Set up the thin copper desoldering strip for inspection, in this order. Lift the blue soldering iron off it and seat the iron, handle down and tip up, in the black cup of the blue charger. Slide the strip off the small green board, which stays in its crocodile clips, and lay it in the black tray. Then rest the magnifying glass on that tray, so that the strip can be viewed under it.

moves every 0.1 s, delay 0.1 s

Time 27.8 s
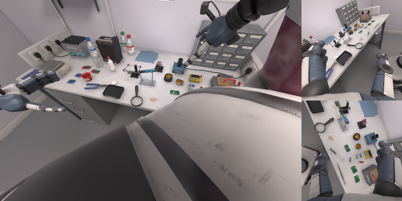C555 R548556354472583549552471580126t500425645i523574647m500574647r477574647e520459282 L406578315582529550540535415126t500576645i523426647m500426647r477426647e368513223

hold
R499500501
R497501503501499500500
R492503507502496501500
R486505512504494502500
R480506517506493503500
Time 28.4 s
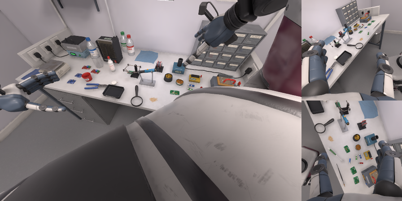C555 R546557356469581549550470581126t500425645i523574647m500574647r477574647e521459284 L406578315582529550540535415126t500576645i523426647m500426647r477426647e368513223

R473507520507491503500
R468508522509490504500e510501517
R463509524511490505500e514501520
R459509526512490506500e515502523
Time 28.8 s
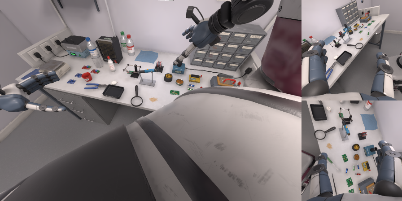C555 R533560365458574553540463583126t500425645i523574647m500574647r477574647e525460291 L406578315581529550540535415126t500576645i523426647m500426647r477426647e368513223

R455508526513491506500e515504525
R453507525514492506500e517506526
R452505523515494507500e518508527
R453504521514497507500e519509528
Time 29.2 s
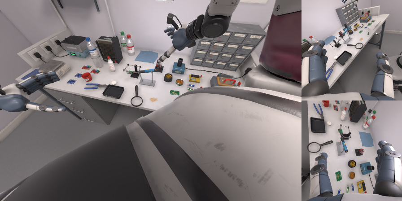C555 R513563376446559560533450580126t500425645i523574647m500574647r477574647e531462302 L406578315581529550540535415126t500576645i523426647m500426647r477426647e368513223

R454502519513500506500e520510528
R456500516512503506500e521512527
R460500513509505505500e522513526
R464499510506506504500e523514525
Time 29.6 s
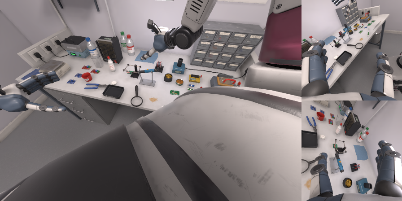C555 R494563384442542570539439569126t500425645i523574647m500574647r477574647e540467314 L406578315581529550540535415126t500576645i523426647m500426647r477426647e368513223

R468498507503507502500e523514524
R472497504500507501500e523515522
R476497501498506501500e522515520
R479497498495506501500e521515517
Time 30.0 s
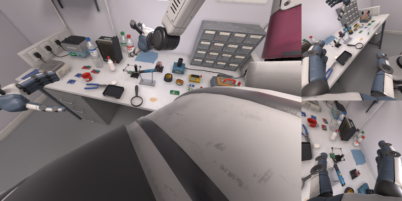C555 R481562387449539577548439563126t500425645i523574647m500574647r477574647e548473323 L406578315581529550540535415126t500576645i523426647m500426647r477426647e368513223

R482496495493505500500e521514515
R484495493493503500500e520514513
R486494492493501500500e518513511
R488495492492500500500e516512510
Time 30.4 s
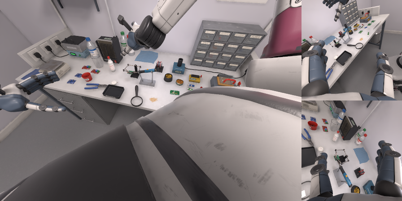C555 R473561385454546576552445565126t500425645i523574647m500574647r477574647e556479328 L406578315582529550540535415126t500576645i523426647m500426647r477426647e368513223

R489494493492500500500e514510508
R491494493494499500500e511508506
R494495494496499500500e508506504
R496497496497499500500e506505503
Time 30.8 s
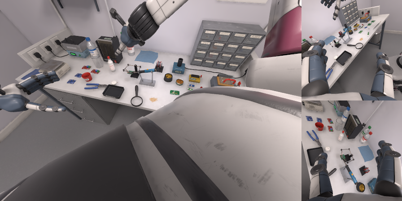C555 R469558381454553571552452571126t500425645i523574647m500574647r477574647e561482331 L406578315582529550540535415126t500576645i523426647m500426647r477426647e368513223

R498498498
R499499500499500501500
hold
R500501500500500500500
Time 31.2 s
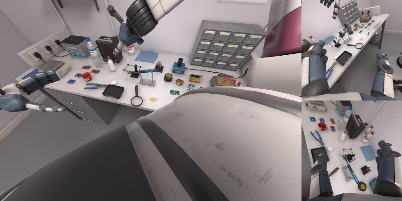C555 R468558381453555569552454572126t500425645i523574647m500574647r477574647e562483331 L406578315582529550540535415126t500576645i523426647m500426647r477426647e368513223

hold
hold
hold
R500502500 L500502500
R500507500e496502497 L500508500e498511498
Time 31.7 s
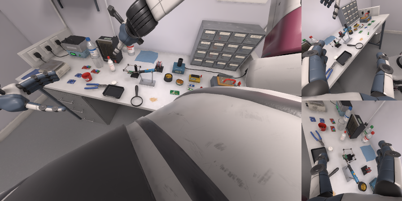C555 R468558381453555569552454572126t500425645i523574647m500574647r477574647e562483332 L406578315582529550540535415126t500576645i523426647m500426647r477426647e368513223

R500514500e494506494 L500514500e497520496
R499521500e494512495 L499520500e496526496
R499526501e493516498 L499525501e496528498
R500530501499500500500e493519501 L500530501e495531500
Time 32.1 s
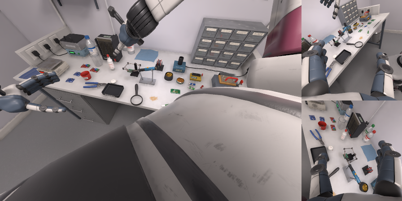C555 R468559380453555569552454572126t500425645i523574647m500574647r477574647e559481329 L407578314582529550540535415126t500576645i523426647m500426647r477426647e367517221

R500527501e495519502 L500527500499500499500e495528499
R500523501e496518502 L500523500e495524499
R500520500e497516501 L500520500e496522499
R500521500500500499500e497517502 L500521500e495522499
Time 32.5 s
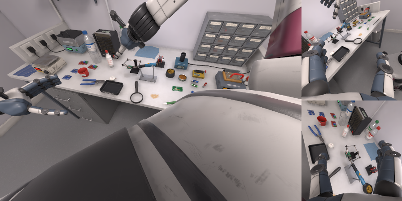C555 R470561378453556569552454572126t500425645i523574647m500574647r477574647e559480328 L408581312582528550540534415126t500576645i523426647m500426647r477426647e367519218

R499523501e496518504 L500523501e494524499
R499522501e497517504 L500521501e494523499
R500520500e498516503 L499519500e494521498
R500520499e498516504 L500520499e493522498
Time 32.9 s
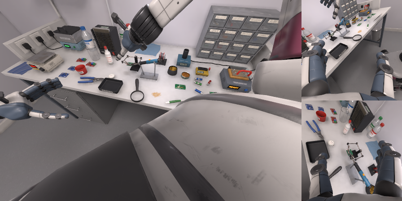C555 R472561374454556569551454572126t500425645i523574647m500574647r477574647e560479325 L411581308582529550540534415126t500576645i523426647m500426647r477426647e367520213

R500520500e497516504 L500520500e492523498
R500521500e497516504 L500520500e492524498
R500519500e498516504 L500519500e491524496
R500514499e500513501 L500515500e492523494
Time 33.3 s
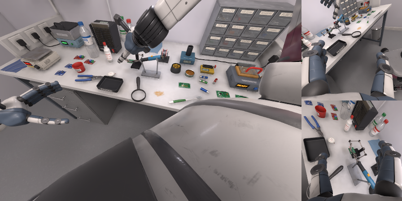C555 R476561367454556568551454572126t500425645i523574647m500574647r477574647e562476321 L414580302582529550540534415126t500576645i523426647m500426647r477426647e367520206

R501507499501500501500e501507497 L500508499501500500500e493517493
R501500499e500500494 L501501499501500501500e497508494
R501497499 L501497499
hold
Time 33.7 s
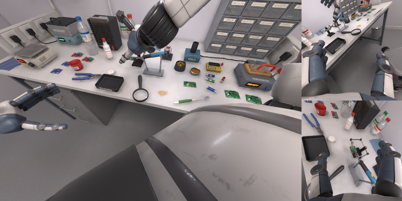C555 R479556362453555569552454572126t500425645i523574647m500574647r477574647e566471314 L418576296581529550540535415126t500576645i523426647m500426647r477426647e368518198

hold
R499503501
hold
Li500496498r500496498
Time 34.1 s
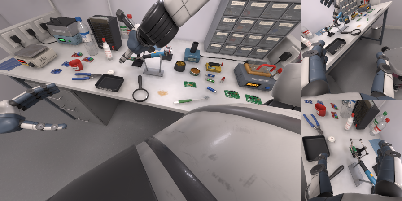C555 R479556362453555569552454572126t500425645i523574647m500574647r477574647e565471314 L417576297581529550540535415126t500576645i523426647m500426647r477426647e368518199

Li500487494r500487494
Li500480490r500480490
L500501500i500477485r500477485
Li500484488r500484488
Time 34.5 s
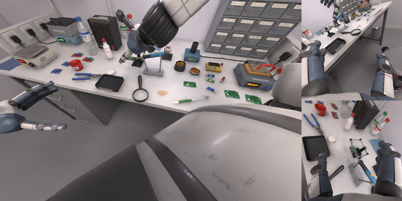C555 R479556362453555569552454572126t500425645i523574647m500574647r477574647e565471314 L417576297581529550540535415126t500576645i523410639m500426647r477410639e368518199

Li500491492r500491492
hold
hold
R501499501500502495500t500503500i500497500m500497500r500497500e493495496 Lt500497500m500504500
R502498503500503489500t500511500i500489500m500489500r500489500e485491491 Lt500488500m500512500
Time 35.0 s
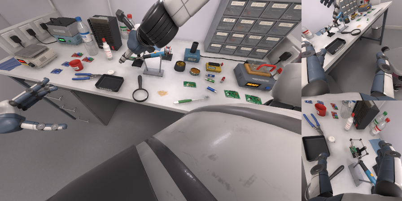C555 R479556363455556570551452571126t500425645i523573647m500573647r477573647e564471314 L417576297581529550540535415126t500575645i523402633m500427647r477402633e368519199

R502498504499505481500t500512500i500488500m500488500r500488500e476488488 Lm500512500
R504500506498507475500t500510499i500489499m500489499r500489499e471493492 Lt500490500m500511500
R505503507497507472500t500507499i500490499m500490499r500490499e472501502 Lt500492499m500511499
R506506508495507471500t500506500i500489500m500489500r500489500e473510512 Lt500493500m500511500
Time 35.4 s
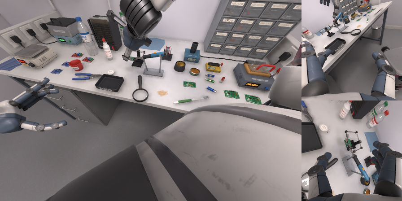C555 R482556365483568571539438569103t500438645i523558647m500558647r477558647e554468312 L417577297581529550540535415103t500562645i523402633m500442647r477402633e368519199

R506509508493507471500t500506500i500488500m500488500r500488500e467512512 Lt500494500m500511500
R506511508492506471500t500507500i500487500m500487500r500487500e461512508 Lt500493499m500512500
R506512508492505472500t500508500i500488500m500488500r500488500 Lt500493499m500512500
R507514509490506472500t500509499i500488500m500488500r500488500 Lt500492500m500512500
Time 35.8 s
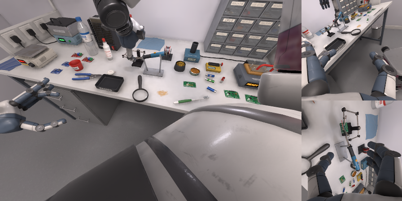C555 R485561369520575563518434573082t500445645i523544646m500544646r477544646e539474316 L417577297581529550540535415081t500555645i523402633m500456647r477402633e368519199

R507515510489506474500t500509499i500488500m500488500r500488500 Lt500491500m500512500
R506514509489505476500t500510500i500488500m500488500r500488500 Lt500491500m500512500
R505510506491504482500t500511500i500495500m500495500r500495500 Lt500491500m500512500
R503506503494503488500t500511500i500495500m500495500r500495500 Lt500491500m500512500
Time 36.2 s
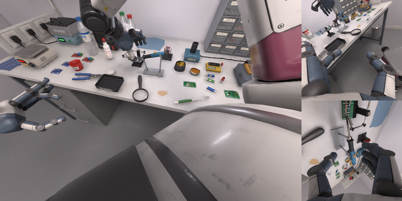C555 R488566372550572548502443582059t500455645i523531647m500531647r477531647e524484320 L417577297581529550540535415059t500546645i523402633m500470647r477402633e368518199

R502503502t500511500i500497500m500497500r500497500 Lt500491500m500512500
R500502501500500498500t500512500i500497500m500497500r500497500 Lt500489500m500505500
Rt500503500i500498500m500498500r500498500 Lt500488500m500505500
R500500500t500509498i500494499m500494499r500494499 Lt500488500m500504500
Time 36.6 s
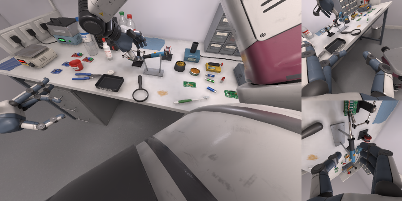C555 R489567372554570546500445584045t500466645i523529647m500529647r477529647e521486320 L417577297581529550540535415038t500535645i523402633m500479647r477402633e368519199

Rt500502500i500499500m500499500r500499500 Lt500488500
Rt500509498i500496499m500496499r500496499 Lt500487500m500502500
Rt500502500i500502500m500502500r500502500 Lt500494498i500497497m500509497r500497497
Lt500497500i500496496m500500499r500496496
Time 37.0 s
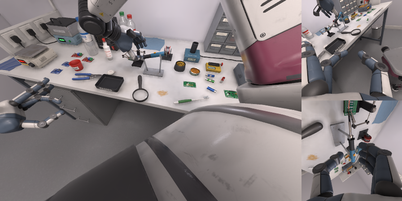C555 R489567372554570546500445583036t500472644i523525646m500525646r477525646e521486320 L417577297581529550540535415021t500523645i523402633m500484646r477402633e368519199

R501501501t500502501i500498501m500498501r500498501 Lt500496499m500504499
R505506504t500503501 Lt500498500m500496501
R510513508t500499500i500501500m500501500r500501500 Lt500497499i500496496m500504499r500496496
R514517512500501500500t500506499i500497499m500497499r500497499 Lt500499500i500498498m500497501r500498498
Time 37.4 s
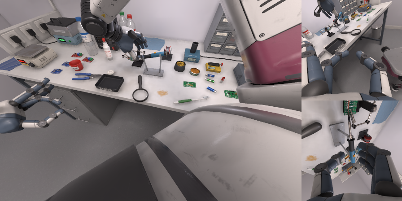C555 R491570374554570546500445583034t500473645i523525647m500525647r477525647e522487322 L417577297581529550540535415017t500520644i523402633m500485646r477402633e368519199

R516518513t500502500i500499500m500499500r500499500
R514516511t500505499i500496499m500496499r500496499 Li500495495r500495495
R511513508t500510497i500494499m500494499r500494499 Li500494495r500494495
R506507505t500499500i500500501m500500501r500500501
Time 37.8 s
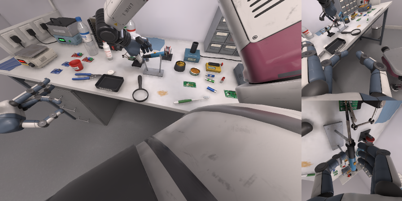C555 R497576379555570546501445583027t500477644i523522646m500522646r477522646e525490325 L417577297581529550540535415019t500520644i523402633m500483646r477402633e368519199

R502503502t500497501i500502501m500502501r500502501 Li500497497r500497497
Rt500495502 Li500498498r500498498
hold
R500500500
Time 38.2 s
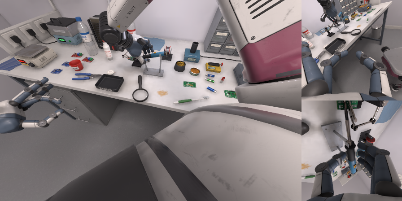C555 R497577379555570546501445583031t500475645i523524647m500524647r477524647e525491326 L417577297581529550540535415019t500520644i523398630m500483646r477398630e368519199

Li500499499r500499499
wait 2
Rt500505500i500495500m500495500r500495500
hold
Ri500495500m500495500r500495500
Rt500505500i500494500m500494500r500494500
Rt500505500i500494500m500494500r500494500
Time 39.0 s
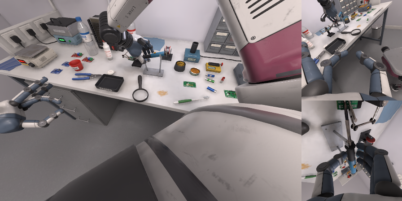C555 R497577379555570546501445583022t500479645i523519647m500519647r477519647e525491326 L417577297581529550540535415019t500520644i523398629m500483646r477398629e368519199

Ri500494500m500494500r500494500
Rt500499500i500494500m500494500r500499500
Rt500505499i500497499m500497499r500496499
Rt500514495i500494497m500494497r500492497
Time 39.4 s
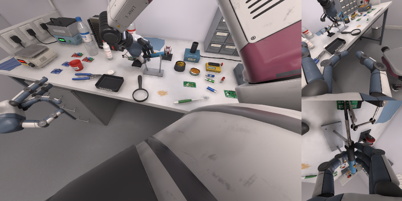C555 R497577379555570546501445583017t500480645i523514648m500514648r477516647e525491326 L417577297581529550540535415019t500520644i523398629m500483646r477398629e368519199

Rt500523490i500490495m500490495r500488495
R500495500t500524489i500488495m500488495r500487495
R500486500r500486494
R501476500501501501500t500523489m500488495r500486495
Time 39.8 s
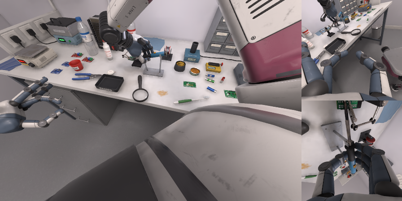C555 R497576379555570546501445583014t500482645i523513646m500514646r477515647e526489325 L417577297581529550540535415019t500520644i523398629m500483646r477398629e368519199

R504469502502502501500
R510471505507506503500
R518479509514512505500
R524485513518515507500
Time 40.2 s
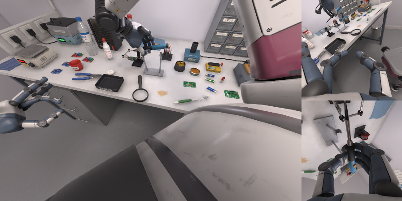C555 R500564381555569547509439579014t500482645i523513646m500514646r477515647e530483322 L417577297581529550540535415019t500520644i523398629m500483646r477398629e368519199

R527488515520516508500e508489493
R530489516520516509500 L502496504501500501500
R530488516521515509500 L504490509503501503500
R532489517521515509500 L509482519506502505500
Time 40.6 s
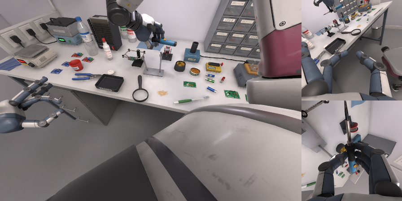C555 R513558387559561553534422553014t500482645i523513646m500514646r477515647e535479320 L418575298581529550539536416019t500520644i523398629m500483646r477398629e368517200

R533490517521514509500 L513473530508502508500
R533490518521514510500 L516469538510502510500
R534490517521513511500 L519469544511503511500
R534491518522512511500 L520474548512503512500
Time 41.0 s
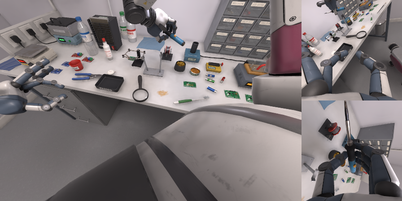C555 R527554395562553558554417518014t500482645i523513646m500514646r477515647e541476319 L424564311579533551531551420019t500520644i523398629m500483646r477398629e371510212

R534492518522512511500 L521479551512503512500
R534493518522512511500 L521485552512503512500
R534494518522511511500 L522490554512503512500
R534495518522510511500 L523496554512504512500
